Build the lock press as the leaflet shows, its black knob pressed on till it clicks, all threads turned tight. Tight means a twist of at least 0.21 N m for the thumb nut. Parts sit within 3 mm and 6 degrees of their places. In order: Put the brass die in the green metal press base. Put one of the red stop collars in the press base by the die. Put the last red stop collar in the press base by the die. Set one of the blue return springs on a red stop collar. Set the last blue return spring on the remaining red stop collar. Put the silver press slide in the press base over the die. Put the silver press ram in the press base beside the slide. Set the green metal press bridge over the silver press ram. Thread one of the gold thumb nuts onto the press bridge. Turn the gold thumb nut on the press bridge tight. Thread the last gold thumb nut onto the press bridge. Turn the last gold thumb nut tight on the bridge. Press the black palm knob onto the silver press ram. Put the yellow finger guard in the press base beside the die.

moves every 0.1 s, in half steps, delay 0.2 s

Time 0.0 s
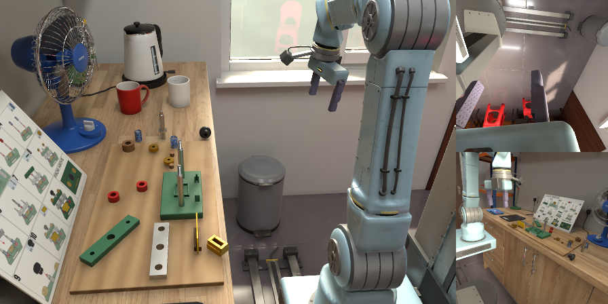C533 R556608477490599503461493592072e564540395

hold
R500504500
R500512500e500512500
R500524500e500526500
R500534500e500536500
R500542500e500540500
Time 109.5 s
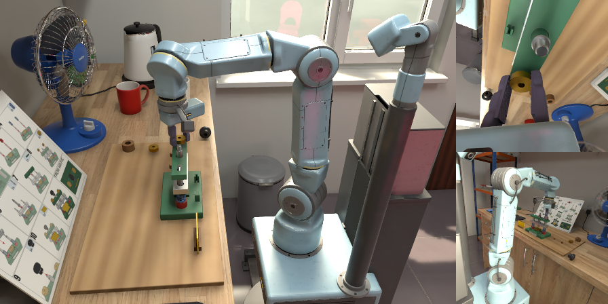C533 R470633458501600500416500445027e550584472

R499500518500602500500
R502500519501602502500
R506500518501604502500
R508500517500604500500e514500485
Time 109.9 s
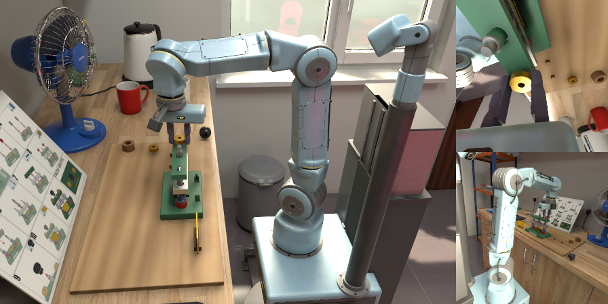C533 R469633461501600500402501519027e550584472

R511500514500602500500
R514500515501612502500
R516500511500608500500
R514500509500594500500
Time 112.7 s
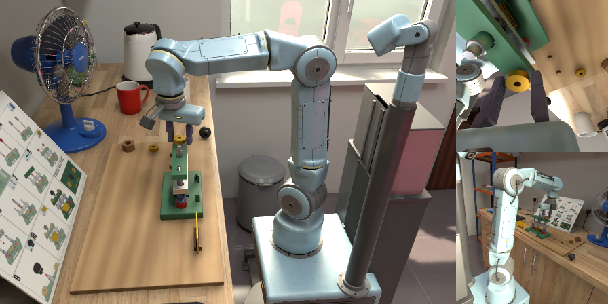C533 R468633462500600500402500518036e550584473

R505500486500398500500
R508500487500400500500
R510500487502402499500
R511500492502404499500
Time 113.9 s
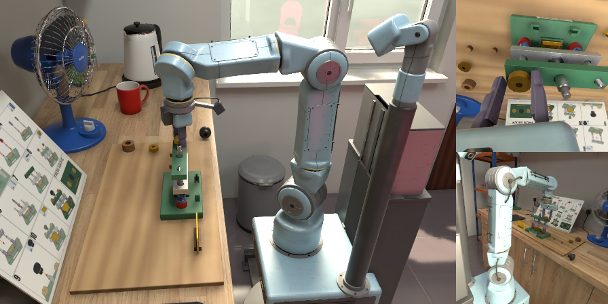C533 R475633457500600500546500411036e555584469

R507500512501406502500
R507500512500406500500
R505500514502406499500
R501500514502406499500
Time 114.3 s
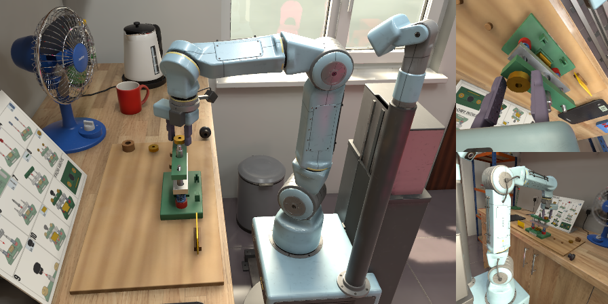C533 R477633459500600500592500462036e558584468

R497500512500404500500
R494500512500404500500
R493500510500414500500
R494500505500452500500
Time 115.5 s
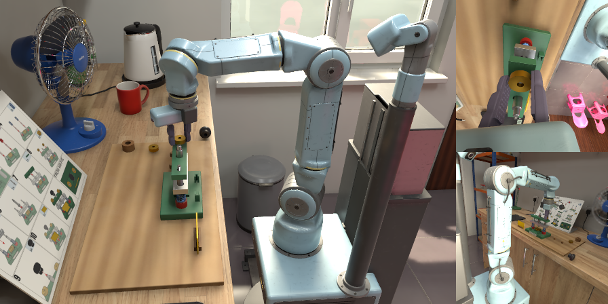C533 R476633462500600500592500539029e557584470

R502500489500596500500
R499500488498596501500
R497502490498596501500
R494502492500594500500
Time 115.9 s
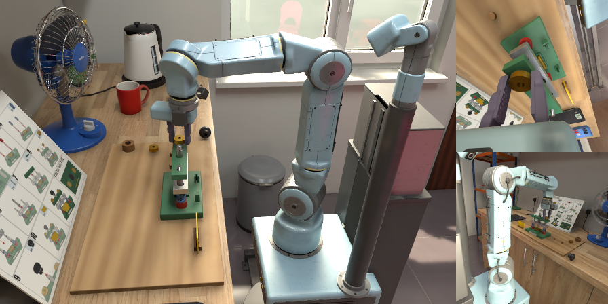C533 R476633460500600500595500468028e557584469

R492502493500596500500
R491502494500596500500
R489502496500594500500
R489502498500594500500
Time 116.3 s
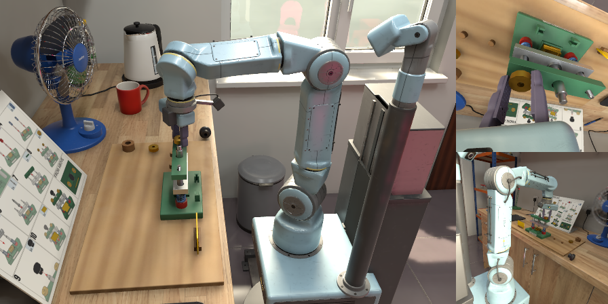C533 R474633458500600500550500413028e556584469

R488502501500596500500
R488502504500596500500
R489502506500594500504
R489502508498594501500
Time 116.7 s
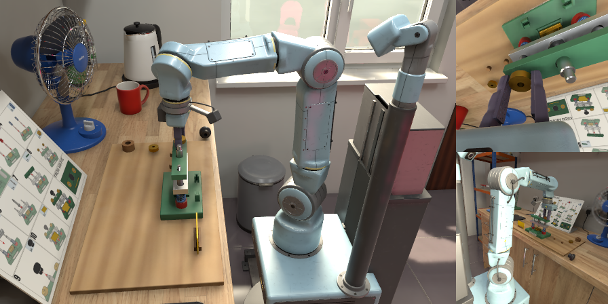C533 R472633457500600500480500402028e553584470

R490502510498596501500
R491502512500598500500
R494500515500600500500
R496500515498598501500
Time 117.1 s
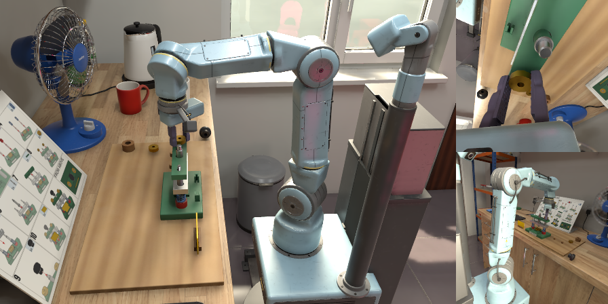C533 R470633458500600500420500440028e551584472

R499500516498600501500
R500500517500602500500
R505500516500604500500
R506500515500604500500
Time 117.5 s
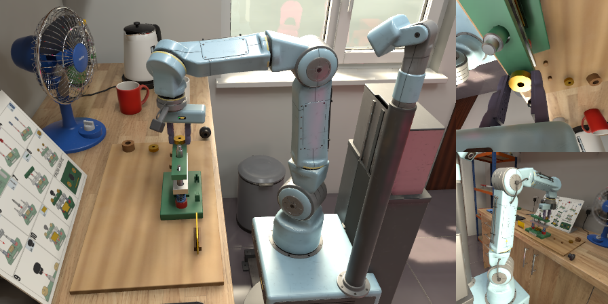C533 R469633461500600500401500512028e550584472

R508500514500602500500e509500486
R511500512500602500500
R513500510500610500500
R513500508500606500500
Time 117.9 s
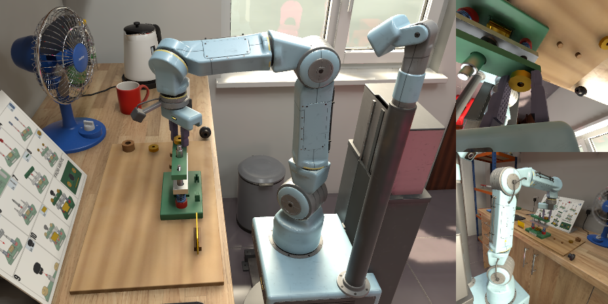C533 R470633463500600500437500578028e552584471

R512500506500586500500
R508500504500546500500
hold
hold
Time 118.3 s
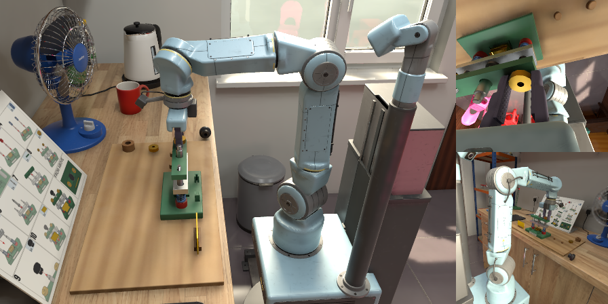C533 R473633464500600500502500600028e554584468

R501500502500500500500
hold
hold
hold
R500500500500500500500
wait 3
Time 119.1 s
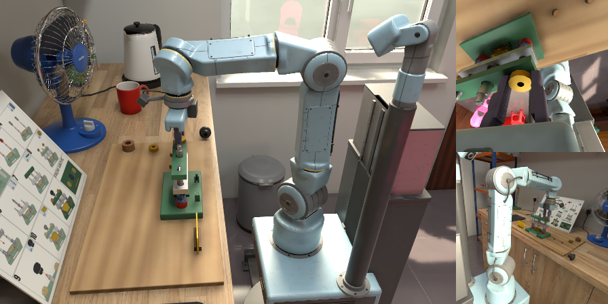C533 R473633464500600500506500600028e554584467

hold
R501500502500498500510
R501500504500488500508
R495500504500452500500
R488500501500414500500
R484500499500398500500
R486500495502396499500
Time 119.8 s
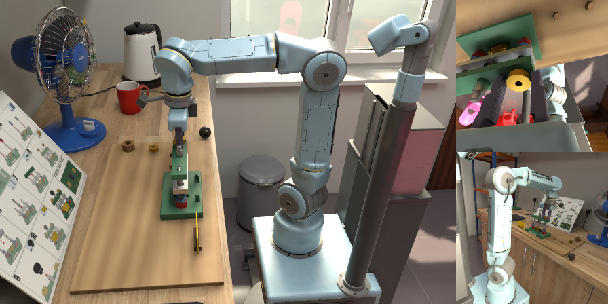C533 R472633465500600500490500599036e554584468

R487500490502396499500
R490500487500396500500
R493500488500396500500
R496500485500396500500
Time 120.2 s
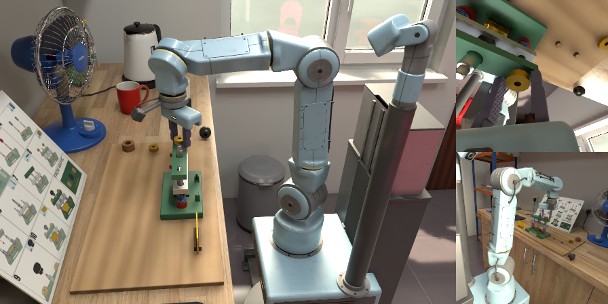C533 R470633464500600500429500570036e551584472

R500500483500396500500
R501500484502396499500
R505500486502400499500
R508500487500402500500
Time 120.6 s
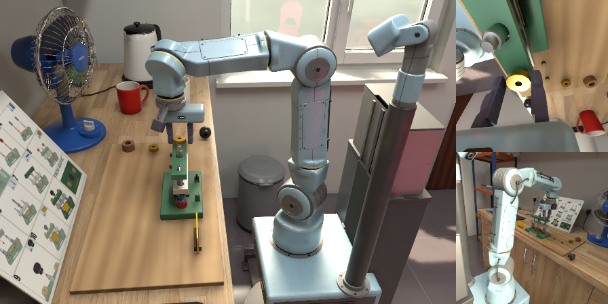C533 R468633460500600500401500488036e550584473

R512500489500402500500
R511500492500402500500
R512500493500404500500
R513500498500406500500
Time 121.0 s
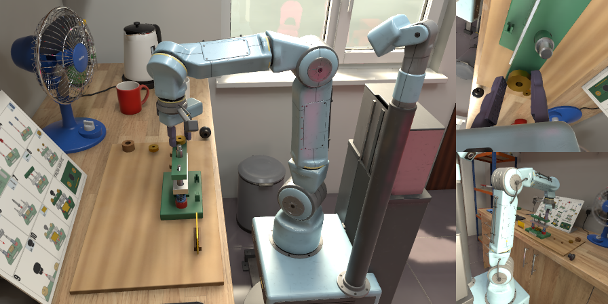C533 R470633458500600500436500423036e551584472

R513500498502408499500
R514500502502408499500e516500485
R514500502500408500500
R514500505500410500500
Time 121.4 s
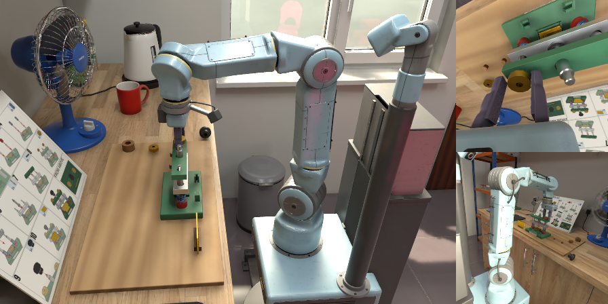C533 R472633457500600500495500400036e553584471

R510500507500408500500
R510500510500410500500
R508500511500410500500
R507500512500406500500
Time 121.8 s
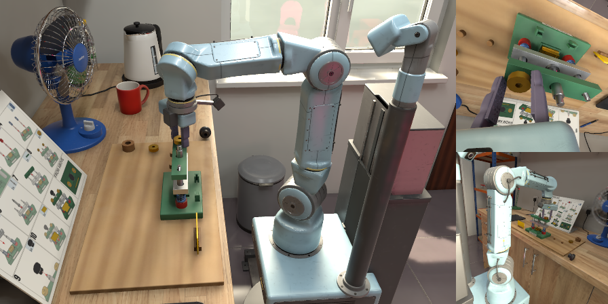C533 R476633458500600500567500426036e556584468

R504500515500406500500
R501500514500406500500
R498500514500406500500
R494500512500402500500
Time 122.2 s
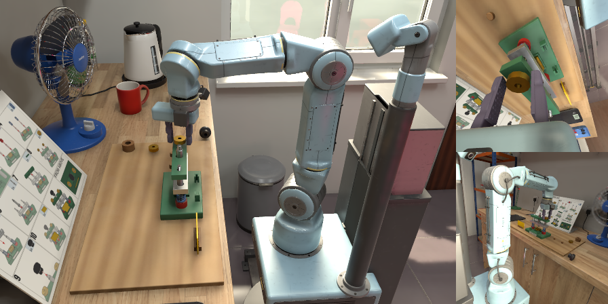C533 R477633461500600500599500488036e558584469

R492500509500414500500
R494500505500452500500
hold
hold
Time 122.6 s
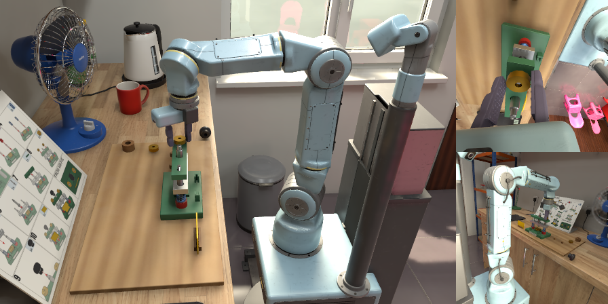C533 R476633463500600500587500549036e557584470

R504500495500540500486
R504500489500580500500
R503500488500592500500
R503500490500594500500e503502488
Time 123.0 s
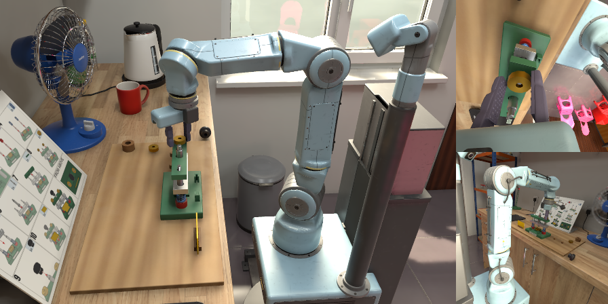C533 R476633463500600500587500550033e557584470

R500500490500594500500
R498502491500594500500
R498502491500594500490
R494502492500596500500
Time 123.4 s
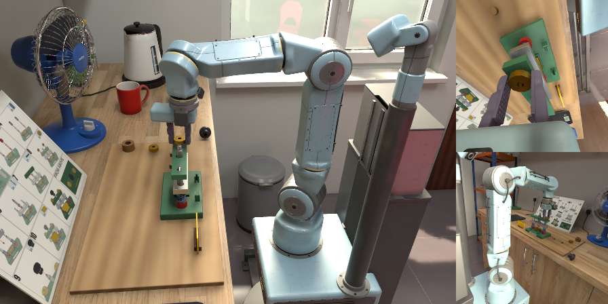C533 R476633460500600500598500481029e557584469

R492502493500594500500
R494502495500582500500
R496502498500558500500
R497502500500538500500
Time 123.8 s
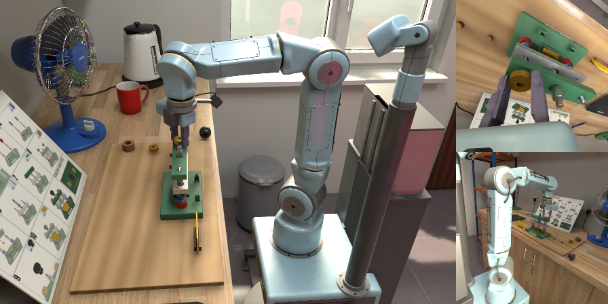C533 R475633458500600500562500422029e556584469

R498502501500532500500
R498502501500532500500
R498502501500532500500
R498502501500532500500
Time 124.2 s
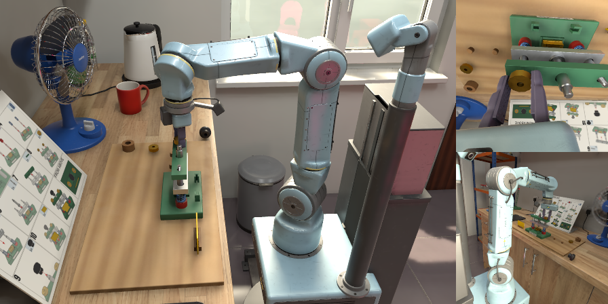C533 R474633457500600500532500405028e555584469

R496502501500540500500
R494502502500562500500
R490502503500584500500
R489502506500594500500
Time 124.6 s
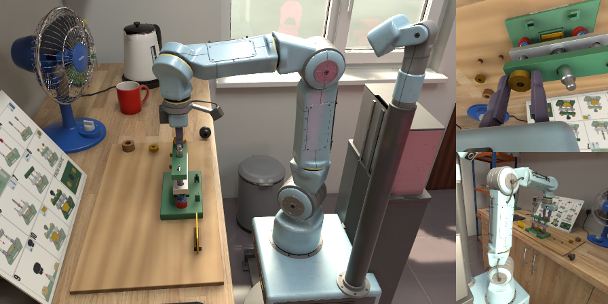C533 R473633457500600500506500400028e553584470

R490502507500596500500
R492502509500596500500
R493502510500596500500
R494502512500598500500
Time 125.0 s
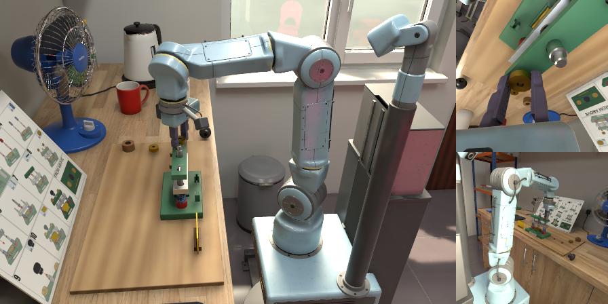C533 R470633458500600500441500419028e551584471

R495502514500600500500
R498502514500598500500
R500502513500578500500
R502500509500558500500
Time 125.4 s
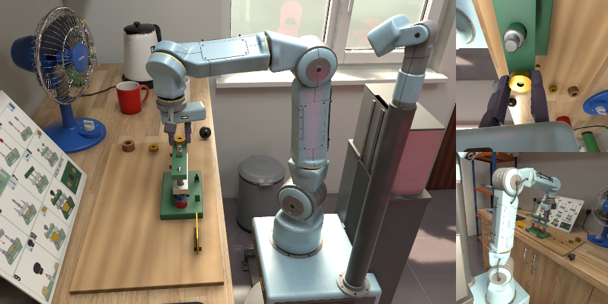C533 R469633460500600500402500481028e550584472

R502500509500550500500
R502500509500548500500
R503500508500546500500
R503500508500548500500
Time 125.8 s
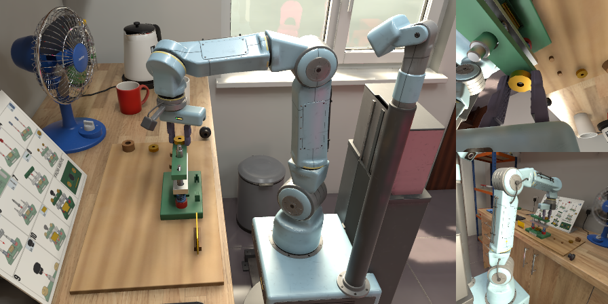C533 R469633462500600500405500531028e550584472

R503500508500548500500
R503500508500546500500
R505500506500546500500e508500487
R505500506501548502500e509500486
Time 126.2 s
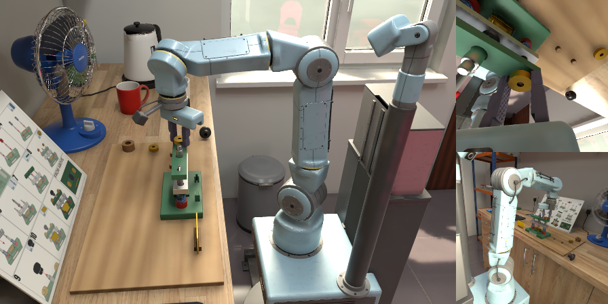C533 R470633463500600500423500563029e551584472

R505500506501550502500
R505500506500548500500
R506500505500548500500
R506500505501548502500
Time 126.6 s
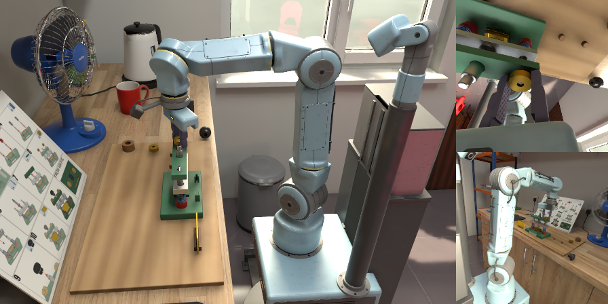C533 R471633464500600500446500584029e552584470

R506500505500546500500
R505500504500546500500
R507500502500548500500
R505500504501546502500
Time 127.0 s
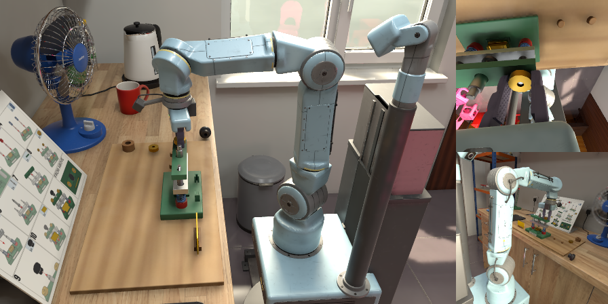C533 R472633464500600500484500599029e554584469

R502500503501530502500
hold
hold
R500500500500500500500
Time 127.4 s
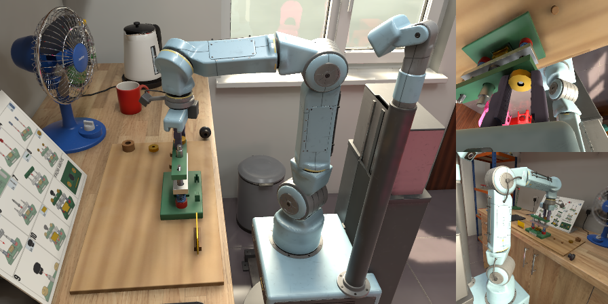C533 R473633464500600500514500599027e555584467

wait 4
R501500502500514500500
R503500500500528500500
R503500500500536500500
R504500499500534500500
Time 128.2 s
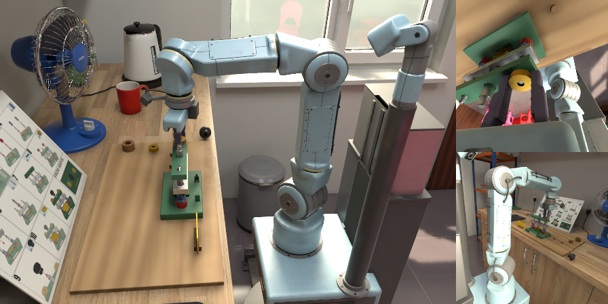C533 R473633464500600500518500598027e555584467

R503500500500522500500
hold
R500500500
hold
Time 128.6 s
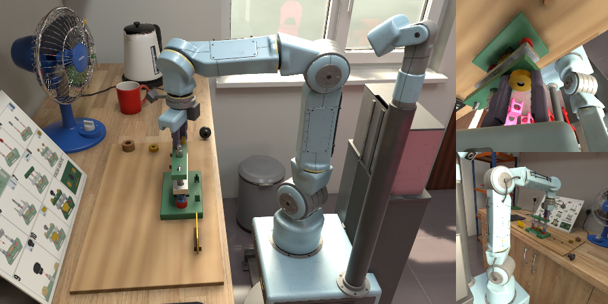C533 R474633464500600500537500593027e556584466

R500500500500504500510
R500500500500504500508
hold
R500500500
R500496500500498500500
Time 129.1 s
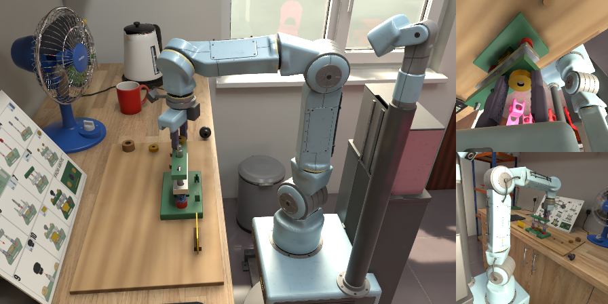C533 R474633464500600500539500592032e556584465

R499476506500482500500
R496458511500464500500
R487462520500440500500
R479476526502418499500
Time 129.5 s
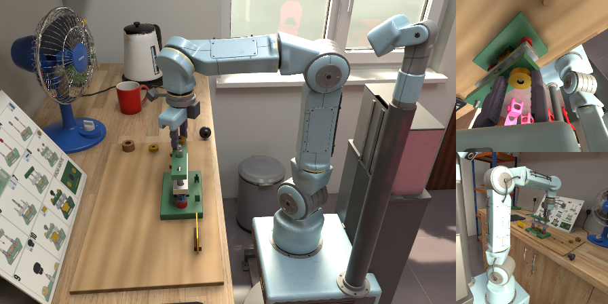C533 R474631464500600500534500594035e556584466

R476492531502410499500
R474504532500410500500
R474510532500410500500
R472514533500410500500
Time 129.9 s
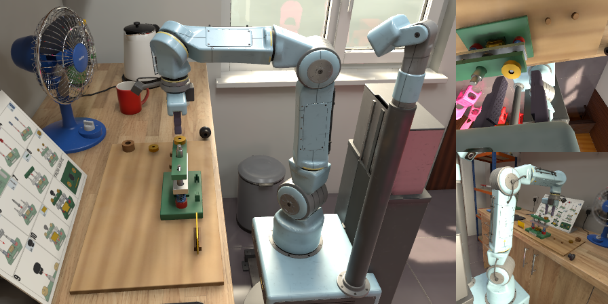C533 R470625470500600500478500598035e551584471

R474516532500408500500
R476516531502410499500
R476518531502410499500
R474520532500408500500
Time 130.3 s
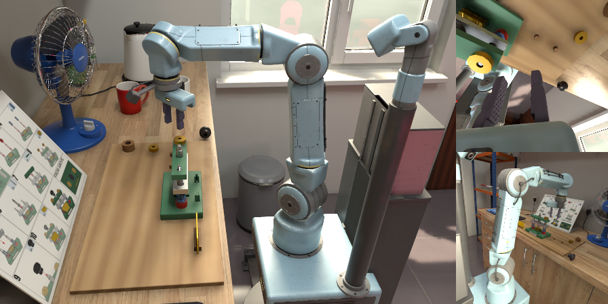C533 R464628477500600499421500561035e546585477

R476520531500410500500
R479522528500410500500e478506531
R479526528500408500500e481506534
R479528528501410502500e481506532
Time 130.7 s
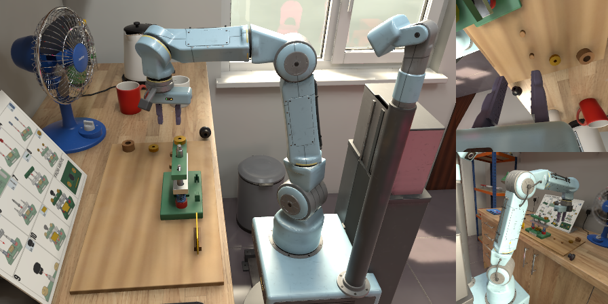C533 R459633484500600500400500497035e540585482

R481530522501410502500
R484532522502410499500
R484536519502410499500
R485538516500410500500
